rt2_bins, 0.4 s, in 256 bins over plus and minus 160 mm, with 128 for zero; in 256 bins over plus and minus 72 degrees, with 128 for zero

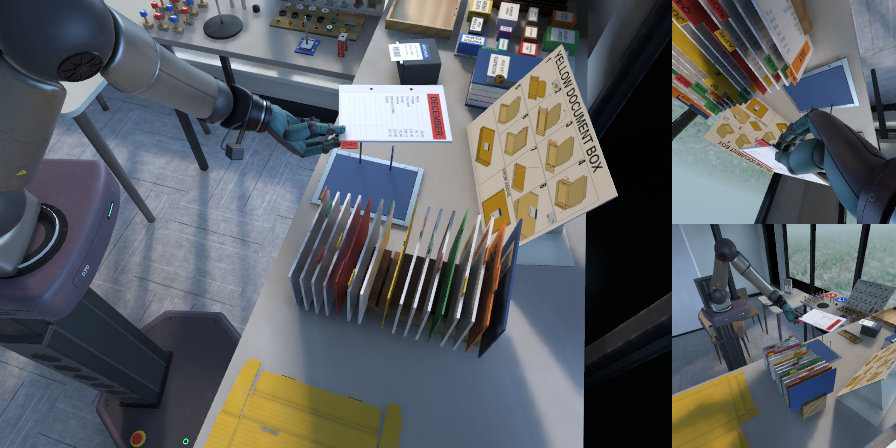R 555 256 282, 98 12 13, 13 3 -99, 0, tips 14 40 124, 21 54 125, 6 54 124, -9 41 57, -20 38 54. Base. Camera 589 -329 882, -4 54 -84, 100 5 -2

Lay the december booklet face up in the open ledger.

0 107 162 73 118 125 109 255 128 128 128 128 128 128 128 128 128 128 128 128 128 128 128 128 128 128
